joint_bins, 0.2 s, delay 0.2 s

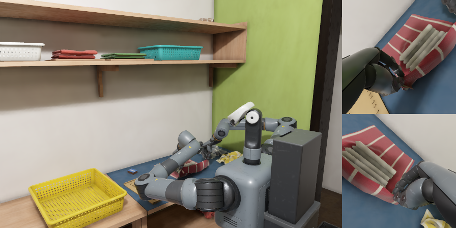R joints 117 108 -115 115 -93 55 -145, 510 -314 83, -4 0 -100, 100 -7 -4, 0, tips 17 48 122, 25 58 124, 6 48 124, -13 47 121. L joints 73 27 -57 108 49 -92 64, 535 -106 82, -3 2 -100, -93 37 4, 0, tips 19 -51 120, 25 -66 124, 6 -47 124, -13 -53 121. Torso joints 464. Base. Camera -389 834 663, 72 -67 -20, -69 -73 -2

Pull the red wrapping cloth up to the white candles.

125 114 130 109 140 130 119 0 128 128 128 128 128 128 128 128 128 128 128 128 135 123 130 109 134 131 118 0 128 128 128 128 128 128 128 128 128 128 128 128 128 128 128 128
